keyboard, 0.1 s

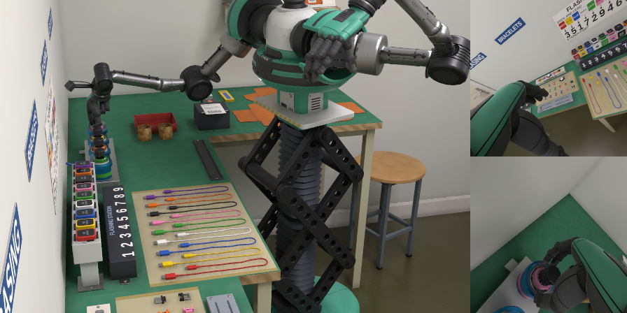R -464 729 1970, 1 100 0, -41 0 91, 52, tips 14 13 124, 24 79 125, 6 80 126, -10 42 56, -22 42 51. L 206 355 1293, 0 100 0, 88 0 48, 96, tips 15 12 123, 21 -106 124, 4 -106 125, -13 -107 122, -28 -104 102. Base. Camera 1634, 0 39 92, 100 0 0

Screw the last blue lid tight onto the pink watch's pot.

R> q1 thumb 0 -5 1 index 0 3 1 middle 0 3 1
